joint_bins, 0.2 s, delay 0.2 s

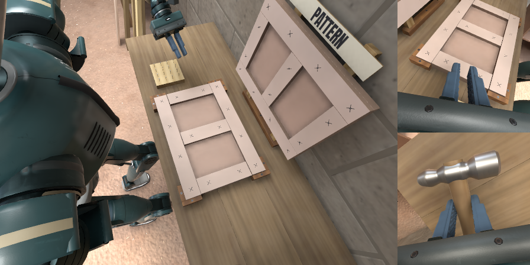R joints 93 84 -98 101 -87 92 -145, 367 -458 95, -14 2 -99, 30 96 -2, 23. L joints 100 88 -108 116 -43 51 -69, 397 254 165, 22 -79 -57, -97 -26 -1, 13. Torso joints 350. Base. Camera 252 -264 646, 19 39 -90, 94 -34 5

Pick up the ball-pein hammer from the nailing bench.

130 126 134 133 133 132 173 0 128 128 128 128 128 128 128 31 128 128 128 128
